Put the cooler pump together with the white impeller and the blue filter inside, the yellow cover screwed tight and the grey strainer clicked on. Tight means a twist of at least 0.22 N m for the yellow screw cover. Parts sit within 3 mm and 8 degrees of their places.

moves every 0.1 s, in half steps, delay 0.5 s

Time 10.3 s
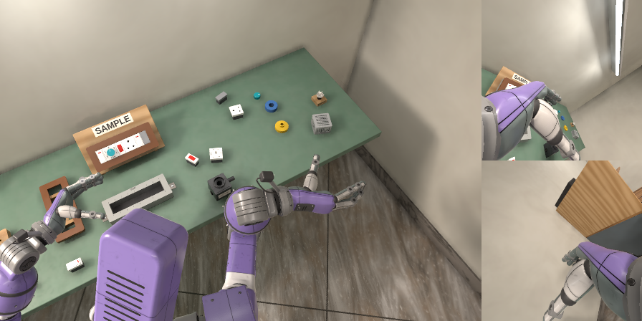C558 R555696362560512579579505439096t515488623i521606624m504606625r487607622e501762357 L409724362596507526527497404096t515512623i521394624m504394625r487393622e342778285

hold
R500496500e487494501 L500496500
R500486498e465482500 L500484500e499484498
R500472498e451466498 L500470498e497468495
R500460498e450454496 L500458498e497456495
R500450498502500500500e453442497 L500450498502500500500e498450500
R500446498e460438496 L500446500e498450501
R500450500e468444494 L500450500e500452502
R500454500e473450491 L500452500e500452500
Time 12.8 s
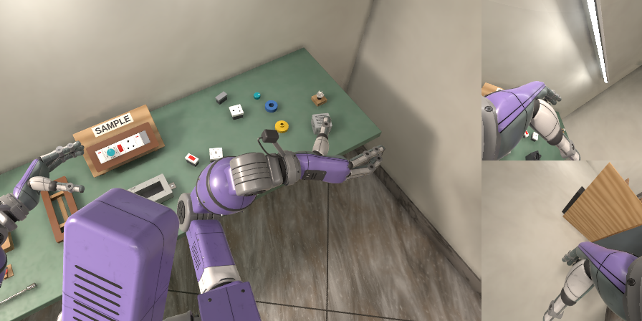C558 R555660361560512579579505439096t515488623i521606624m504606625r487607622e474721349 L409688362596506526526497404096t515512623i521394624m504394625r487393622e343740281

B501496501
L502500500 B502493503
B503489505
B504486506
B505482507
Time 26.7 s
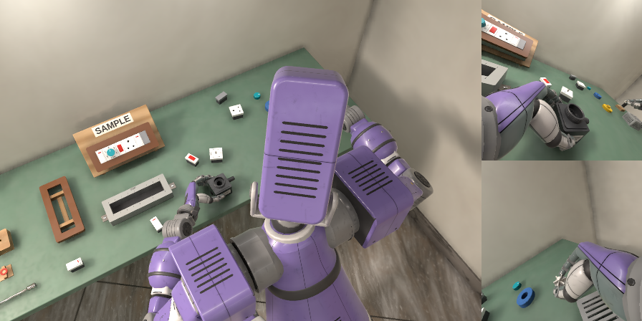C558 R559781482427562530538500593012t514528624i515565625m506545563r490542556e619751379 L477793404577545545551500414057t515491624i521419625m504418625r488418622e447768287

R433488420500468500500
R433488420500468500500
R433488420500468500500
R433486420500468502500
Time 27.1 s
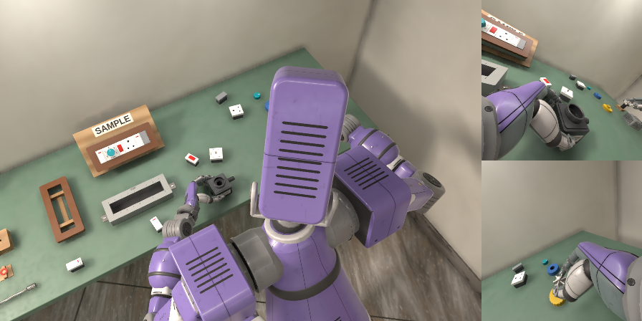C558 R545778465422561513516500599012t515528624i515565625m506545563r490543556e625748375 L477793404577545545551500414057t515491624i521419625m504418625r488418622e447768287

R433488420500468502500
R433488420500468500500
R436488424500470500500
R443488432500472500500
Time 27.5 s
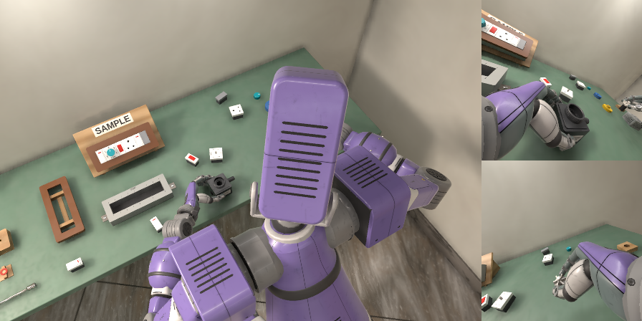C558 R531776447422562495493499600012t516528624i515565625m506545563r490543556e627743376 L477793404577545545551500414057t515491624i521419625m504418625r488418622e447768287

R452490443500476500500
R467494459500484500500
R478496474498490500500
R489498487
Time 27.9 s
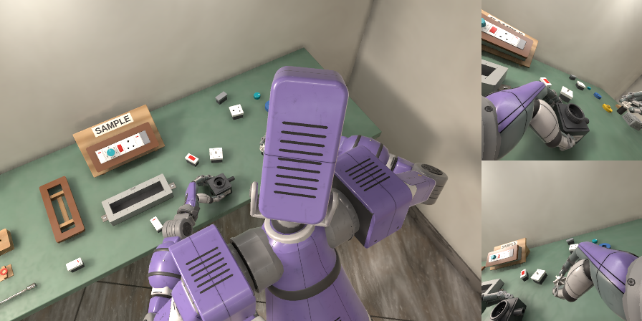C558 R517773430425562478471499596012t516528624i515565625m506545563r490543556e626743379 L477793404577545545551500414057t515491624i521419625m504418625r488418622e447768287

R497498495500498500500
hold
hold
R500500502
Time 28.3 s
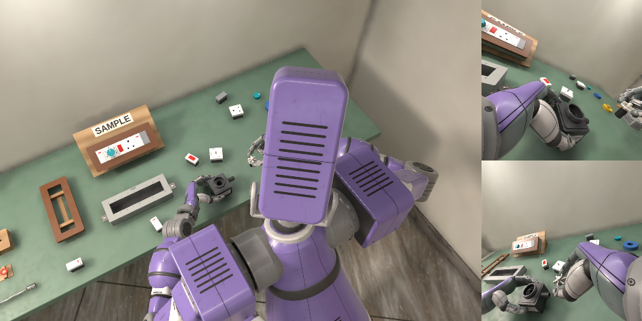C558 R508772418429562467457499590012t516528624i515565625m506545563r490543556e622745382 L477793404577545545551500414057t515491624i521419625m504418625r488418622e447768287

hold
R500500500
hold
hold
hold
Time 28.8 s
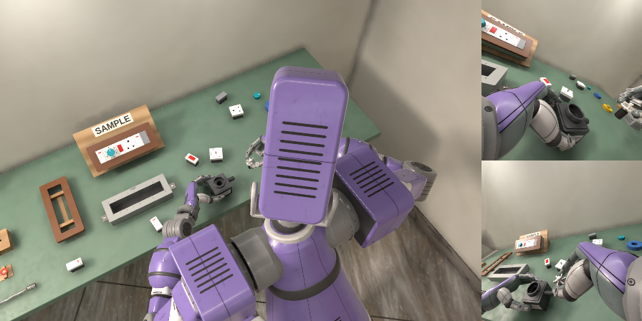C558 R507771417429562466456500590012t516528624i515565625m506545563r490543556e621746383 L477793404577545545551500414057t515491624i521419625m504418625r488418622e447768287

R491500496
R480500491t500514496
R467500486
R453500480
R440498475500500502500
R431498471
R433502469
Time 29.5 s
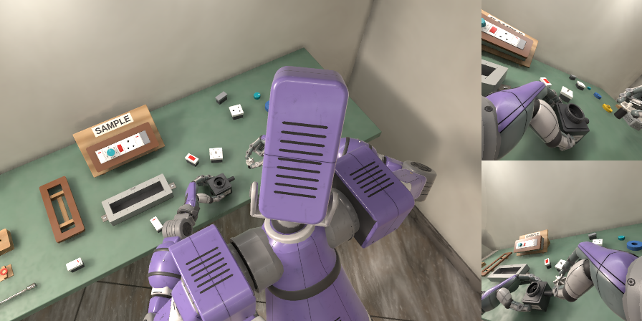C558 R506772417429562466456500590012t516528624i515565625m506545563r490543556e621747383 L477793404577545545551500414057t515491624i521419625m504418625r488418622e447768287

R441506473
R453512480
R467516486
R480520491
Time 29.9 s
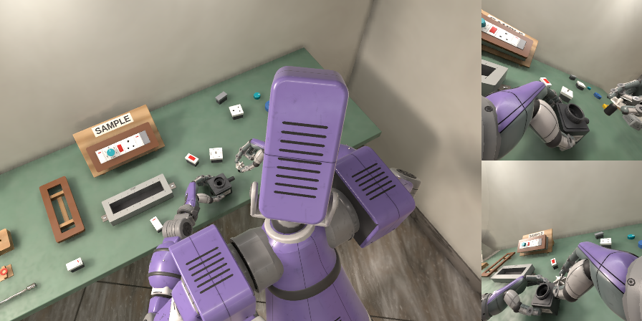C558 R497771413429561465456499590012t514528624i515565625m506545563r490543556e612756382 L477793404577545545551500414057t515491624i521419625m504418625r488418622e447768287

R491520496
R499516498
R500510500
R500506500
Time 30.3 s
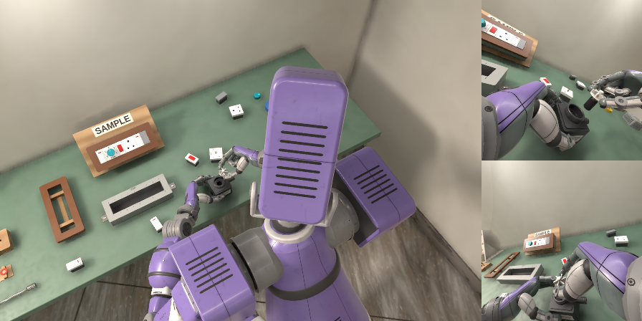C558 R484773407429561465456500590012t514528624i515565625m506545563r490543556e599765380 L477793404577545545551500414057t515491624i521419625m504418625r488418622e447768287

hold
hold
hold
R500500500
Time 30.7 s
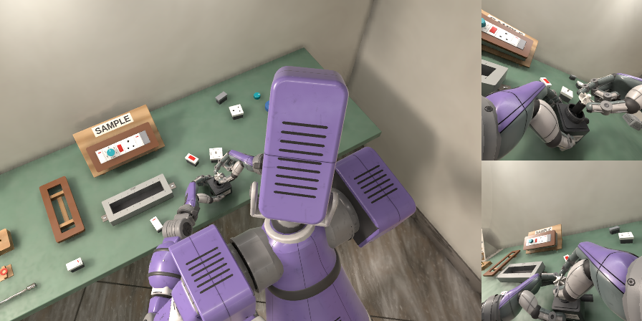C558 R481777406429561465456499590012t514528624i515565625m506545563r490543556e596767378 L477793404577545545551500414057t515491624i521419625m504418625r488418622e447768287

R500504500
R502508500499500498500
R502510500
R500510500500500500500
R500510500t503514496
R500510500
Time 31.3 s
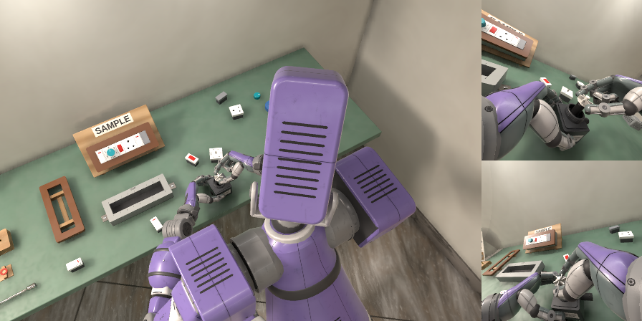C558 R481777406429561465456499590012t514528624i515565625m506545563r490543556e596767378 L477793404577545545551500414057t515491624i521419625m504418625r488418622e447768287

R500510500 Lt500485498i499509499r501503499
R500510498
R500510500
R500508500
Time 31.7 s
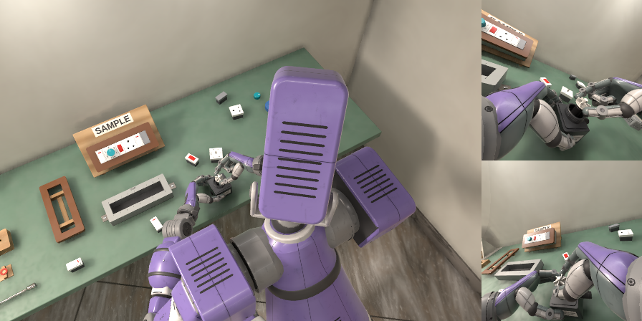C558 R481779406429562465456500590012t514528624i515565625m506545563r490543556e596767377 L477793404577545545551500414057t515491624i521419625m504418625r488418622e447768287

hold
Rt500511497i502488497
Rt499507498i501492498
Rt499505499i500493498
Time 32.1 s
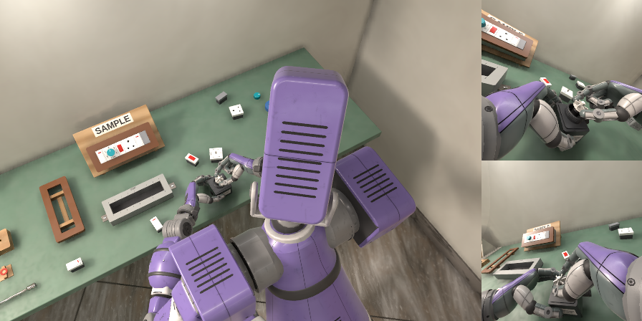C558 R481781406429561465456500590012t516528624i515565625m506545563r490543556e596768377 L477793404577545545551500414057t515491624i521419625m504418625r488418621e447768287

Rt500503499i500496499
R500498500t501501500i500499500
Rt501500500i500501500
R500496500t501499500i501501500
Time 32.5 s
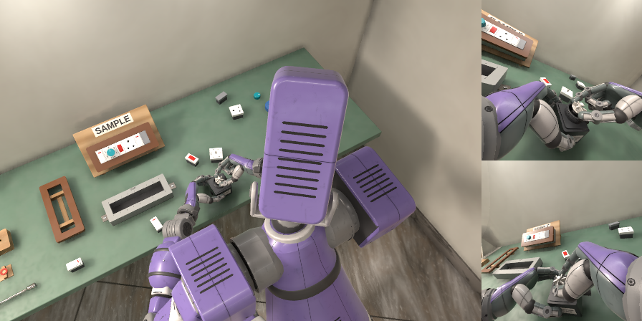C558 R481782406429561465456500590012t516528624i516565626m506545563r490543556e596768376 L477793404577545546551500414057t515491624i521419625m504418625r488418621e447768287

R504494501t501498500i501502500
R509492506500498498500t500497500i500502500
R517490515501496496500t500492500i500508500m500499504r500498504
R526488527504492493500t499488500i499513500m500500506r500497506e526466544
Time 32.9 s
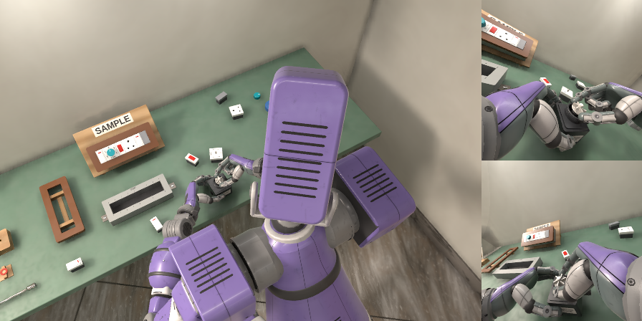C558 R481782406429561465456500590014t515527624i515566626m506545563r490543556e596768376 L477793404577545546551500414057t515491624i521419625m504418625r488418621e447768287

R535488540507486489500t499484500i499516500m500500506r500497507e535448560
R546492555510480484500t500483500i500517500m500500506r500499505
R552496564513478483500t500484500i500516500m500499505r500500504
R556496572515474481500
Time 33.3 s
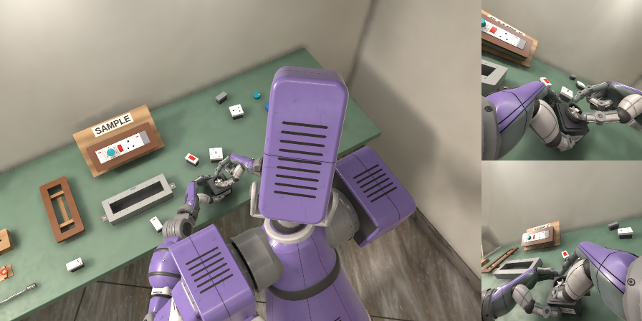C558 R482781407430562465455500589017t516525624i516568626m506545563r490543556e597767377 L477793404577545546551500414057t515491624i521419625m504418625r488418621e447768287

R554498571515474479500i500504499
R555500569517474480500m500500501
R555500569519474480500
R557500570519472482500
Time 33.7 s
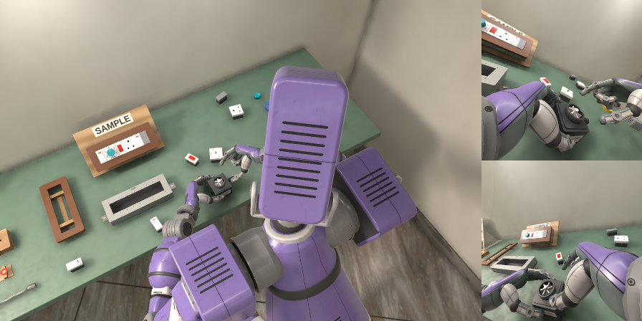C558 R490780414438569462447500585043t515508625i515587626m506544570r490540563e603757388 L477793404577545546551500414057t515491624i521419625m504418625r488418621e447768287

R553500569519472482500
R553500569521474482500
R557502570522472485500
R557502568524472485500 Lr499502500
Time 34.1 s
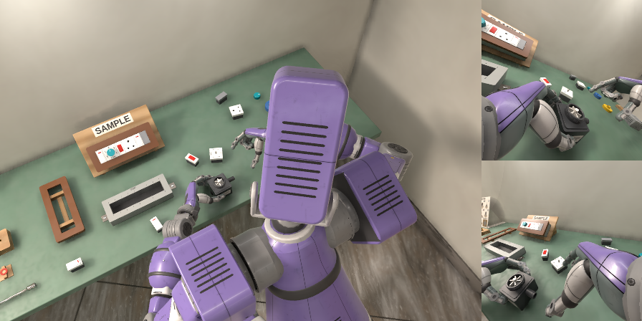C558 R502780429456581461432499574058t515497625i515596625m506544574r490540566e608744399 L477793404577545546551500414057t515491624i521419625m504418625r488418621e447768287

R555502567524474487500
R557502570526474488500
R556502565526474488500
R556502565525474490500
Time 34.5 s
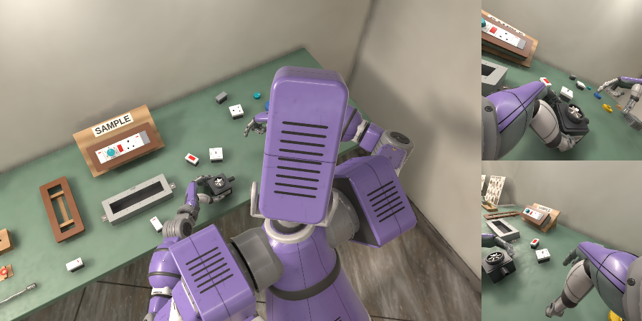C558 R515780444475591466419500559058t515497625i515597625m506544574r490540566e607738404 L477793404577545545551500414057t515491624i521419625m504418625r488418621e447768287

R551502560523476491500
R546502555520478493500
R537500542518482494500
R526500529513488497500
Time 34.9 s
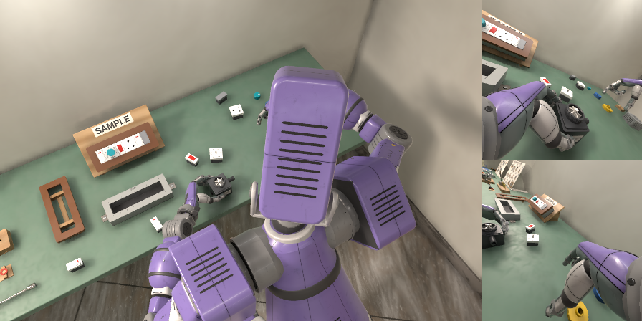C558 R527781459489597479409499542058t515497625i515597625m506544574r490540566e605735407 L477793404577545546551500414057t515491624i521419625m504418625r487418621e447768287

R515502516507494498500
R504500507502498499500
hold
R500500500
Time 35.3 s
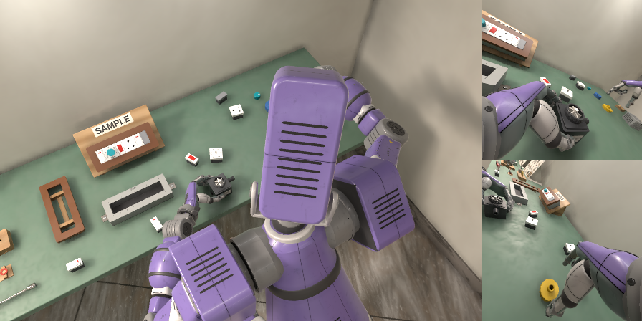C558 R539781473498600494403499525058t515497625i515597625m506544574r490540566e602733410 L477793404577545546551500414057t515491624i520419625m504418625r487418621e447768287

hold
Rt500499500m500500501
Rt500497500i502503501m499501512
Rt500495500i505506500m498513534
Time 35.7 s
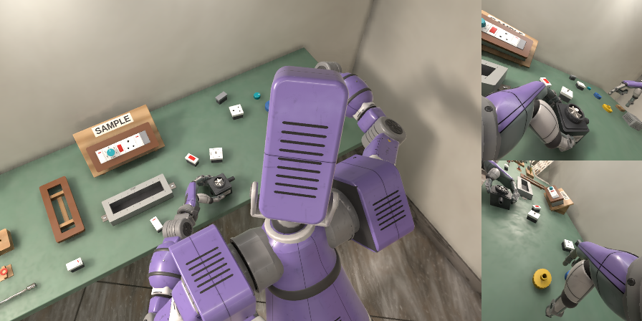C558 R543782477500600499402500519058t515497625i515597625m506544574r490540566e601732411 L477793404577545546551500414057t515491624i520419625m504418625r487418621e447768287

Rt500493499i507507499m499544546
Rt500494499i506505499m501557535
Rm502541514
Rm501522501
Rm500509500
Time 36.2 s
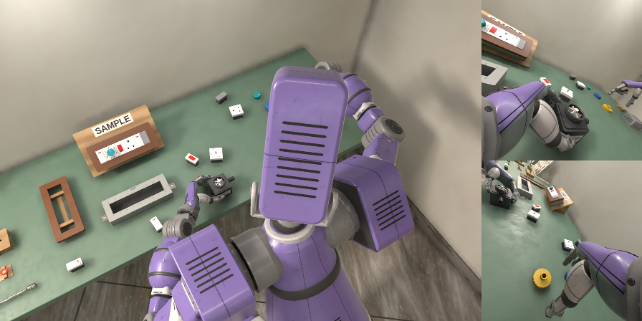C558 R543782477500600500402500519060t515496625i516598625m506543578r490540566e601732411 L477793404577545545551500414057t515491624i520419625m504418625r487418621e447768287

Rm500506500
R499504498t500505502i500494501m500492500
R493510494t500511502i500489501m500489500
R486522488t500511501i500490500m500489500
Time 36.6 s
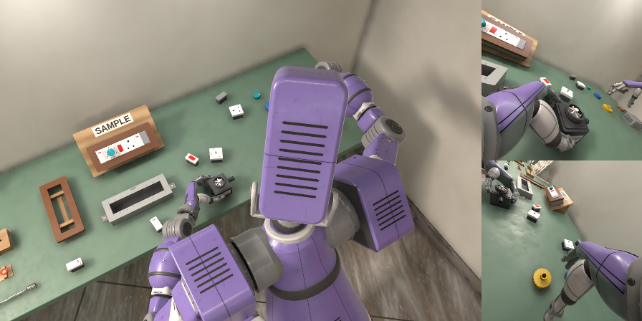C558 R543782477500600500402500519096t515488623i523604625m506597626r490540566e601732411 L477793404577545545551500414057t515491624i520419625m504418625r487418621e447768287

R480534483t500511500i501494498m500489499
R478544480502498499500i501493499m500489500
R482548483i500496500m500495500
R485546486t500503498i500495500m500497500
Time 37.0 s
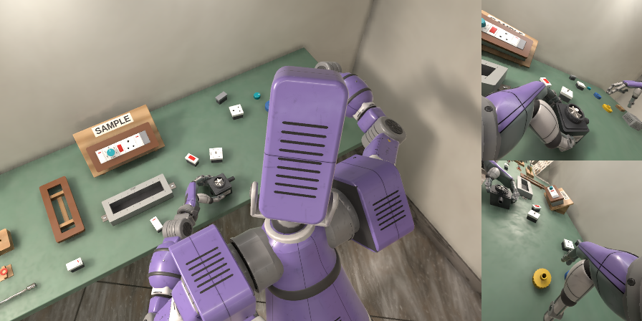C558 R543782477500600500402500519096t515489623i523602625m506603626r490540566e601733411 L477793404577545545551500414057t515491624i520419625m504418625r487418621e447768287

R492538492t500499500i500498500m500498500
R497526495t500505500i500495500m500495499r500500499
R500516500i500499500m500499500r500500501
R500508500t500506500i500498500m500499500r501500500
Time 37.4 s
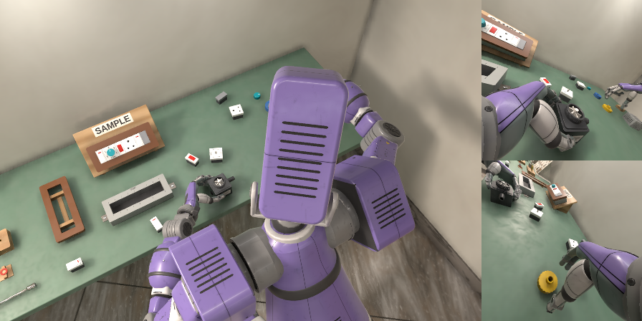C558 R539788474500600500402500518070t515504626i524590625m506587625r490540566e600736409 L477793404577545545551500414057t515491624i520419625m504418625r487418621e447768287

Rt500501500i500501500m500502500r500500501
hold
hold
R500502500t500505500i500495500m500495500 Lt501477498i500513499m500507499r501504500
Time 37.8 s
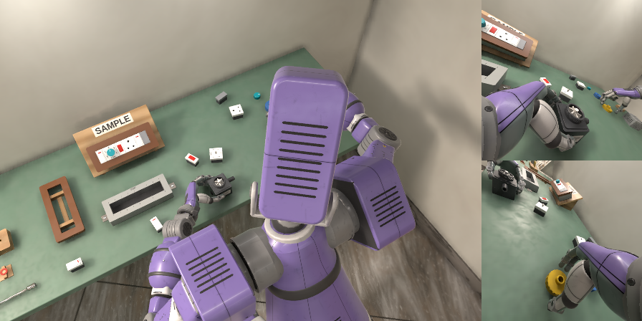C558 R537796472500600501402500518064t515505625i524585625m506583625r490540565e599739408 L477793404577545545551500414057t515491624i520419625m504418625r487418621e447768287

Rt500505500m500495500 Lt501470496i500516498m500509499
Rt500505500i500495500m500495500 Lt501470495i500517498
Rt500504500i500495500m500495500 Lt501469494i500518497m500511498r500505500
Rt500504500i500495500
Rt500504500i500495500m500496500
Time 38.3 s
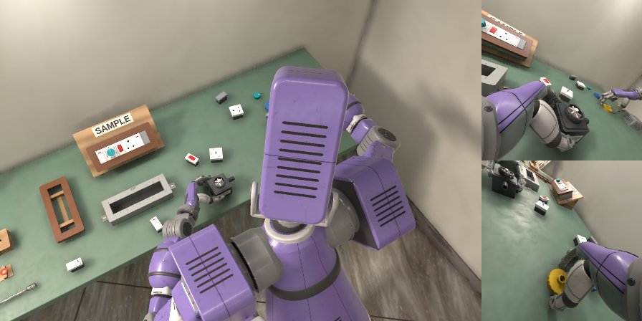C558 R537797472500600501402500518060t515509624i524584625m506584625r490540566e599740408 L477793404577545545551500414057t515491624i520419625m504418625r487418621e447768287

Rt500500499i500499500m501500500
Rt501511498i499495499m500496499r500500498
Rt502522496i499490498m500491498r500500497
Rt502529493i499486497m499487496r500500497
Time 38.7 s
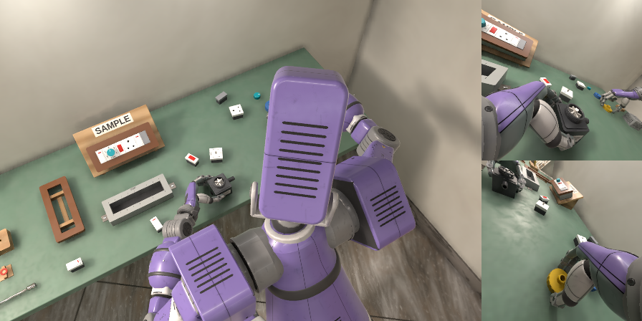C558 R537798472500600501402500518048t515515625i524578625m506578625r490540566e598740408 L477793404577545545551500414056t515490624i521419625m504419626r488418622e447768287

Rr500500497
Rt502528493i498484497m500485496r500500497
Rr500500497
Rr500501497
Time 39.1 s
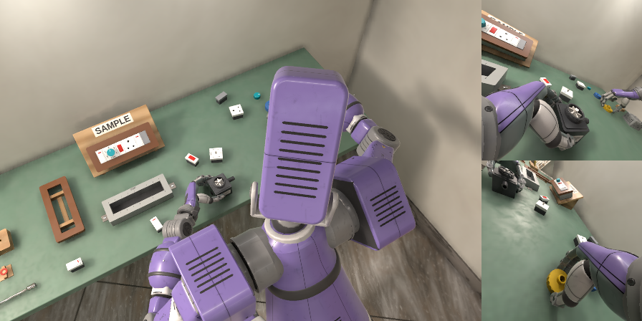C558 R537798472500600501402500518045t515516624i524575625m506576625r490540566e598740408 L477793404577545545551500414056t515490624i521419625m504419625r487419622e447768287

hold
R499494498500498500500t503529493m500486496r500501497
R497486495500494500500
R489478485503484497500
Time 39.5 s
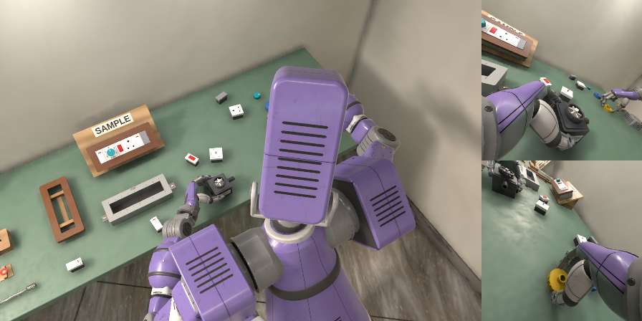C558 R537798472500600501402500518042t515518624i524575625m506575625r490540562e598740408 L477793404577545545551500414056t515490624i521419625m504419625r487419622e447768287

R482474471505470495500r500501499e504486507
R472474454508454494500e500486508
R465474442510440494500e494490509
R457478432509430496500
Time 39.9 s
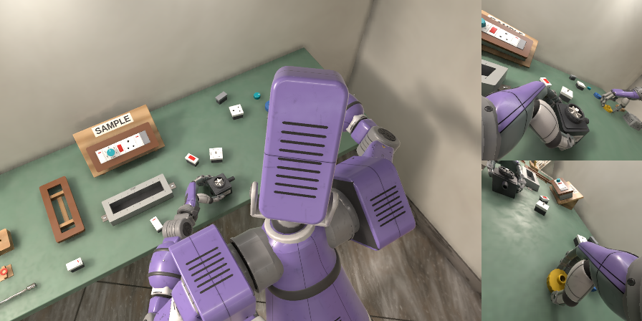C558 R537797472500600501402500518042t515518624i524574625m506574625r490541558e599740408 L477793404577545545551500414056t515490624i521419625m504419625r487419622e447768287

R455480423509424498500
R453480422508422502500
R455480423507424506500
R455480423504422507500
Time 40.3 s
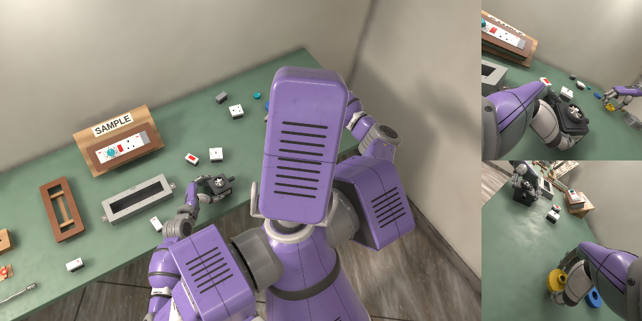C558 R533792466503600505400503497042t515518624i524574625m506574625r490542556e599737409 L477793404577545545551500414056t515490624i521419625m504419625r487419622e447768287

R457480425504422509500
R455480425503422511500
R456482427501424511500
R456482427500422510500
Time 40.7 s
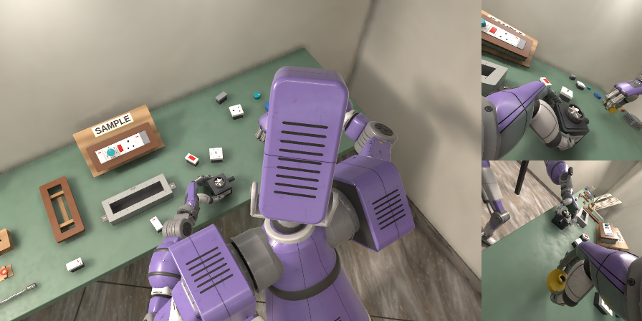C558 R524788451499599513416507447042t515518624i524574625m506574625r490543556e596737411 L477793404577545545551500414056t515490624i521419625m503419625r487419622e447768287

R457482432498424508500e439496514
R457482432499422506500e432486518
R456482436500422502500e428466525
R460482438503424497500e422446530
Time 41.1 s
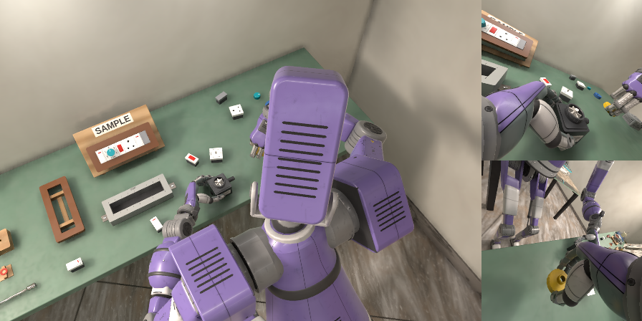C558 R514784435485598513457506410042t515518624i524574625m506574625r490543556e589739413 L477793404577545545551500414056t515490624i521419625m504419625r487419622e447768287

R461482443506424491500e413430528
R465486448508426485500t504529493r500501499e401422519
R470488455511432480500e395420507
R474490463515440479500e398426495
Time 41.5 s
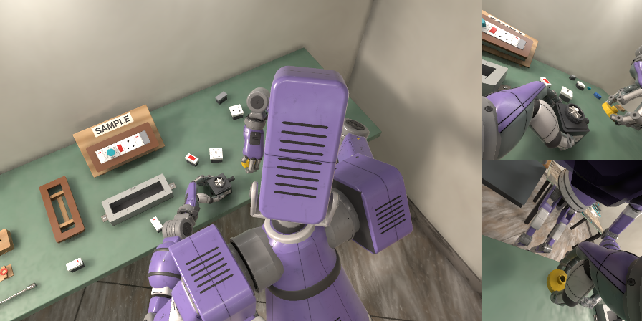C558 R505780420474597501512504401042t515518624i524574625m506574625r490543556e576738416 L477793404577545545551500414056t515490624i521419625m504419625r487419622e447768287

R479492470515450481500e411438486
R484494480512462484500e432450485
R491496487509476490500e456466487
Re477482492
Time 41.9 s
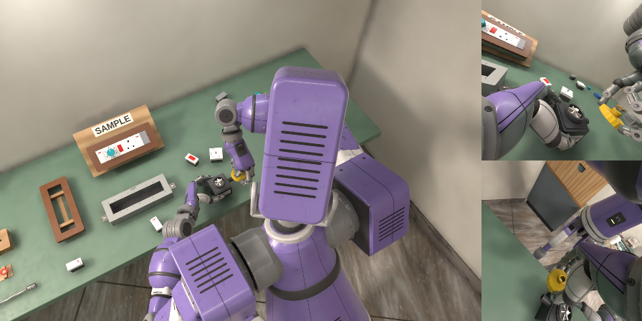C558 R497777407482598492563505423042t515518624i524574625m506574625r490543556e558725421 L477793404577545545551500414056t515490624i521419625m503419625r487419622e447768287

R499498498
R500502498500500500500
hold
hold
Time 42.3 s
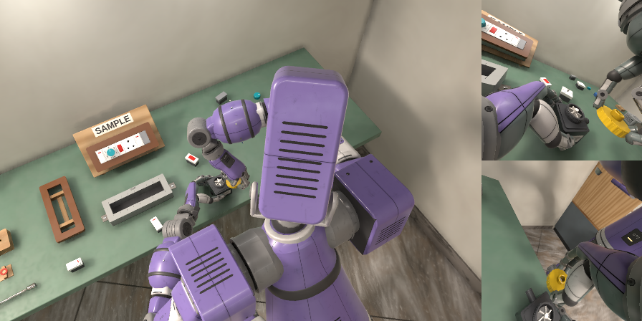C558 R493775401498600498588501452042t516517624i524574626m506574625r490544555e539711419 L477793404577545545551500414056t515490624i521419625m504419625r487419622e447768287

hold
hold
hold
hold
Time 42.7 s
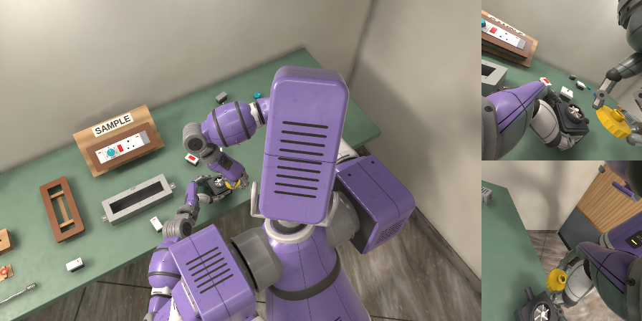C558 R492775400500600500590500457042t516517624i524574626m506574625r490544555e536708418 L477793404577545545551500414056t515490624i521419625m503419625r487419622e447768287

R491500504
R479500509
R468500513
R461502515
R459510517
R463516516500500500500
R477520509t501529492
R489520503
